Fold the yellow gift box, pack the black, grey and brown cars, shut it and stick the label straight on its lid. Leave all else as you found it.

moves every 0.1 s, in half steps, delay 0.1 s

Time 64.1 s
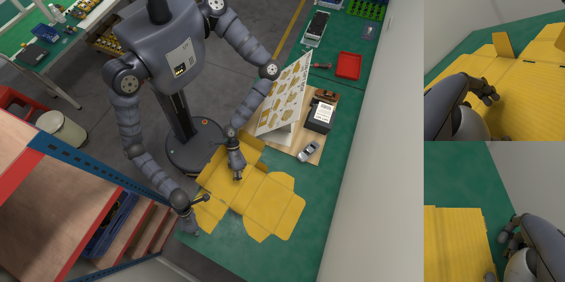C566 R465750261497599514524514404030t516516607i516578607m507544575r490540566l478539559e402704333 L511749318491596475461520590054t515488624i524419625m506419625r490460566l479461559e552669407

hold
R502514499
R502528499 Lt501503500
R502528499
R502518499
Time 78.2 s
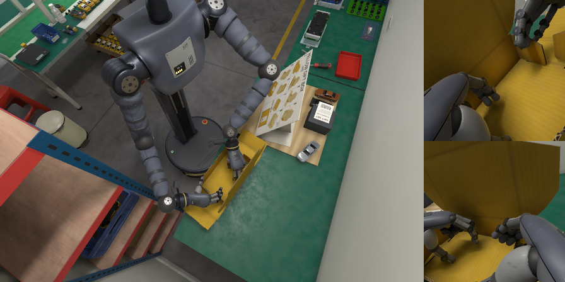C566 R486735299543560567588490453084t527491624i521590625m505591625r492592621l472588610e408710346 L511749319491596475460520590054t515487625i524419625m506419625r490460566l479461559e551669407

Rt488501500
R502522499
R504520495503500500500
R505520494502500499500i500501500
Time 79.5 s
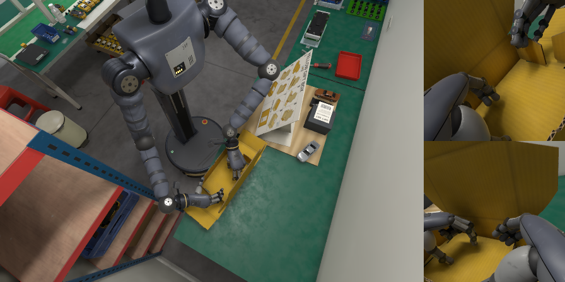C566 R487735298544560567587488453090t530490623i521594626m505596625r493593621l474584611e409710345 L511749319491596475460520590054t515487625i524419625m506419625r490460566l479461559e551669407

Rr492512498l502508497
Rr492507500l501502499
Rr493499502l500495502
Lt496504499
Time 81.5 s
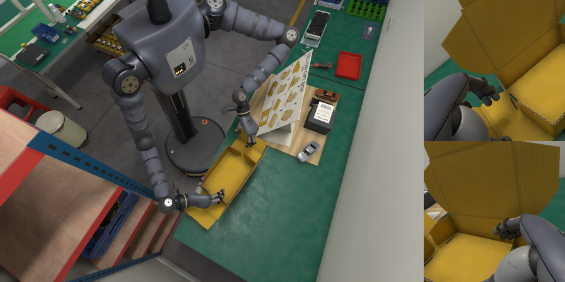C566 R487735298545560567588487454093t531490623i521598625m505598625r493604621l475580611e409710345 L527729357486596477440510579054t515488624i524419625m506419625r490460566l479461559e571655441

R502516499 L539516583503492510500e501484600
L527532559503494508500
L515542531503496505500
L507532510
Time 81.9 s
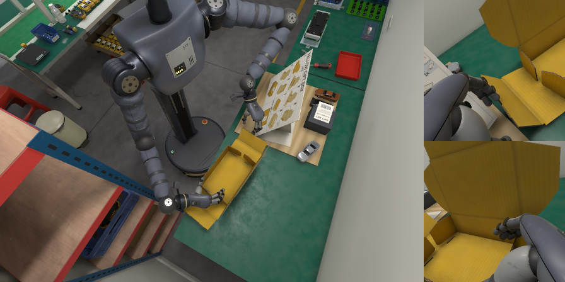C566 R487735298544560567588487454093t531490623i521598625m505598625r493604621l475580611e409710345 L534731374481596478435505576055t515488624i524419625m506419625r490460566l479461559e572652462

hold
L502502496500500500500
hold
L501502494498500501500
L499508491488504511500
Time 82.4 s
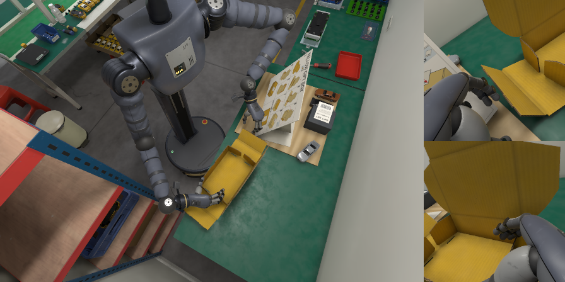C566 R487735298544560567588487454094t531490623i521598625m505598625r493604621l475580611e409710345 L536736377480596478435504575055t515488624i524419625m506419625r490460566l479461559e571654464

L497514485480510520500
L490516473477516516500
L484512457479518505500e493526487
L486498449490514493500
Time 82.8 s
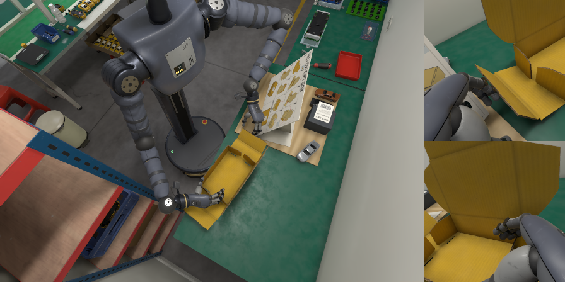C566 R487735298544560567588487454094t531490623i521598625m505598625r493604621l475580611e409710345 L534738373469590468440507579055t515488624i524419625m506419625r490460566l479461559e570657468

L489482447500512480500
L490472448503510476500
L489470451501508474500
L485470452499508474500
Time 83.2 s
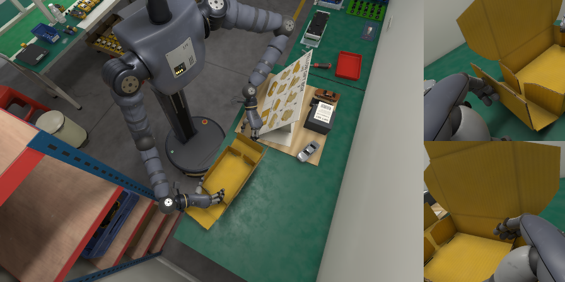C566 R487735298544560567588487454094t531489623i521598625m505598625r493604621l475580611e409710345 L531734362476592468449517585054t515488624i524419625m506419625r490460566l479461559e571658457

L482474454498510477500e501492440
L489486471500506486500
L496498488
L500502497
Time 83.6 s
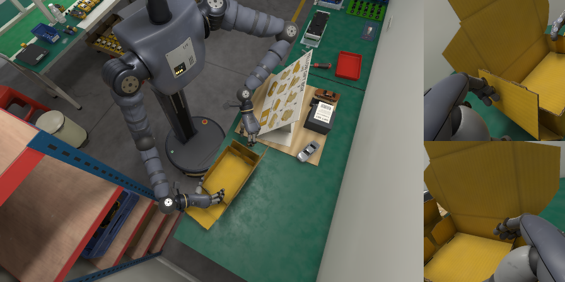C566 R487735298544560567588487454094t531489623i521598625m505598625r493604621l475580611e409710345 L528729354489594468458525587054t515488624i524420625m506419625r490460566l479461559e572656446

L502502499500500500500i500498500
hold
hold
L489496478496504491500
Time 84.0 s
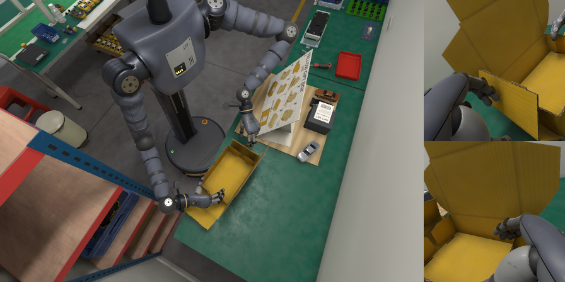C566 R487735298544560567588487454094t531489623i521598625m505598625r493604621l475580611e409710345 L528729354490594467458526587054t515488624i523419625m506419625r490460566l479461559e571656446

L478492462493508480500
L473496455493512476500
L474502457492512479500i501499500e488514452
L479510461494514482500
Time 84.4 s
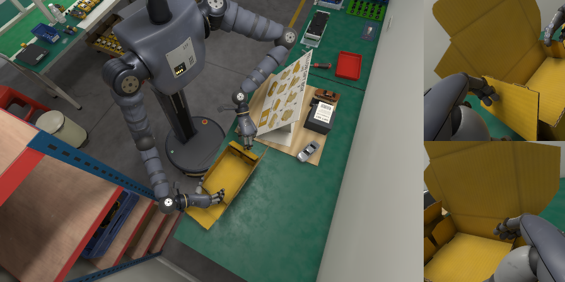C566 R487735298544560567588487454094t531489623i521598625m505598625r493604621l475580611e409710345 L525728350498593464464533587054t515488624i523419625m506419625r490460566l479461559e570659439

L484516467496516483500
L487520475497518490500
L490522480499518496500
L496522488503518498500
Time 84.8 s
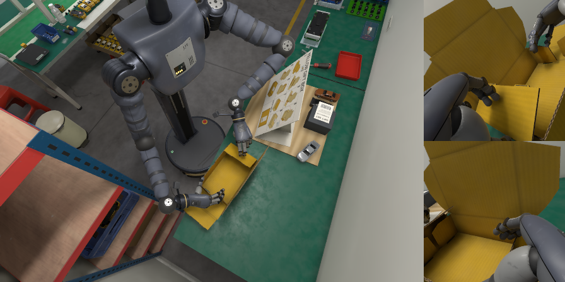C566 R487735298544560567588487454094t531489623i521598625m505598625r493604621l475580611e409710345 L520730342506591459481541589055t515488624i524418625m506419625r490460566l479461559e567661432

L500520497506518501500
L502512499
L502508499i500501500
Li500501500
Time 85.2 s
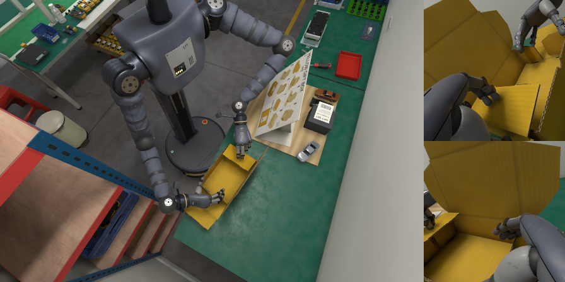C566 R487735298544560567588487454094t531489623i521598625m505598625r493604621l475580611e409710345 L519733341502592461492539591056t515488624i524417625m506418625r490460566l479461559e568661432

Lm500502500
L500504497502502499500t500495500i500504500m500504500e502492496
L500506497502510499500t500488500i500512500m500512500e503490498
L499508496502518499500t500488500i500512500
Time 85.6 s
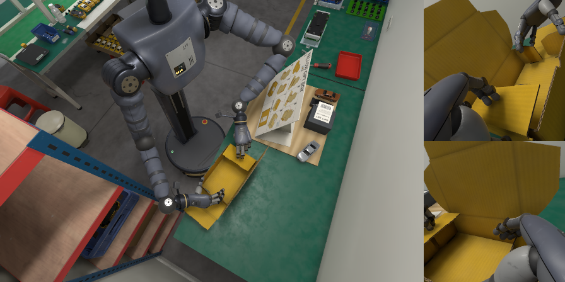C566 R487735298544560567588487454094t531489623i521598625m505598625r493604621l475580611e409710345 L519734341502592461492539592054t515487624i524419625m506417625r490460566l479461559e568660431

L499510496502522499500t500502500i500512500m500512500
L500512493502522499500i500505500m500512500
L500516493500526500500t500501500m500501499
L501518494500530500500t500494500i499500500m500500499e502500506
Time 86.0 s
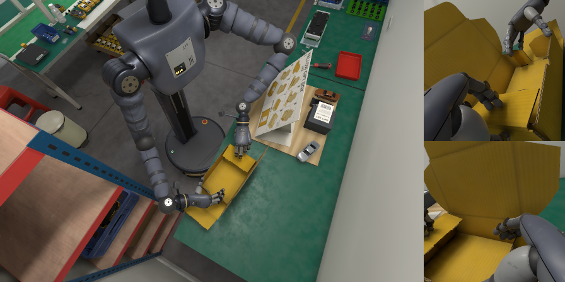C566 R487735298544560567588487454094t531489623i521598625m505598625r493604621l475580611e409710345 L519735340497592461506539592038t515484624i524433625m506428626r490460566l479461559e568659432

L504518495501534502500t501490499i499501499m500499499r500500498l500499498
L505518494501536502500r500500497l501500497
L505518497500536500500t500493499i500503499m500504499l501500497
L507518500500536500500i500504500r500500497l501500498
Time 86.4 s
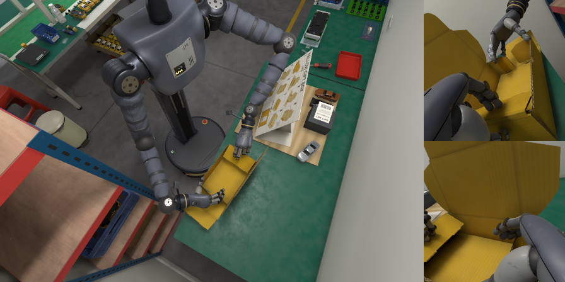C566 R487735298544560567588487454094t531489623i521598625m505598625r493604621l475580611e409710345 L518738340488592462529540587033t515478624i523432625m506428625r490460564l479460558e568660435

L507518503501532502500t500497500l500499498
L507518503498526501500t500497500i500505499m500502500r500499498
L504522499498518501500t500497500i500504499
L502526499500510500500r500499499l500500499
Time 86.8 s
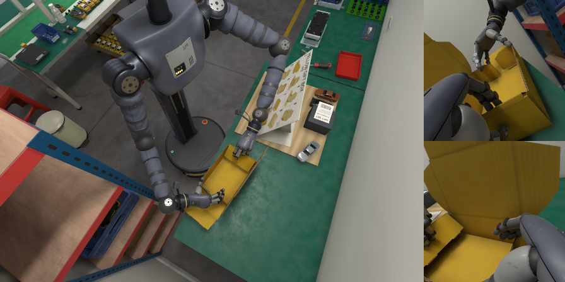C566 R487735298544560567588487454094t531489623i521598625m505598625r493604621l475580611e409710345 L519740340479591465549541577027t515474623i524432625m506430624r490460561l479460555e566669440

L502518499t500496499i499506499m500503500r500499498
L503516500t500495499i499507499m500504500l500499498
Lt500494499r500499498
Lt500493499i499507499m500504499r500500498l500499498
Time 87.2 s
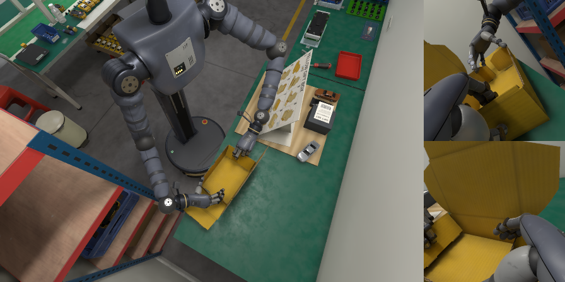C566 R487735298544560567588487454094t531490623i521598625m505598625r493604621l475580611e409710345 L519742340478591465552541575023t515471623i524434625m506432624r490458559l478460554e564672440

Lr500500498
L503514500t501493498i500507498m500504499
Lt501493498r500500498l500500499
L502518499t500496499i500504499m500502499r500500499
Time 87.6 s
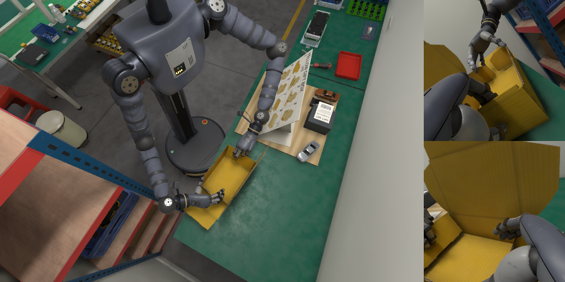C566 R487735298545560567588487454093t531490623i521598625m505598625r493604621l475580611e409710345 L519742340478591466552541575019t515470623i523436625m506435624r490457558l478459552e564672440

L500522497504500502500t500500501i499499500m500499500r500500501l500500501
L499526496506500501500t500501500i499498500m500497500l500500501
L498530494t500502500i499497500m500496500
L497534492t500503499i500497500
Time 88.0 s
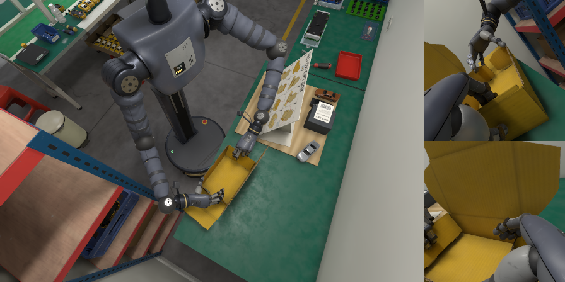C566 R487735298544560567588487454093t530490623i521598625m505598625r493604621l475580611e409710345 L519742340478592466553540575021t515471624i524436625m506435624r490456557l478459552e564671439

L497536492507500500500t500502500m500498500
L497538492
hold
Lm500501500r500501503
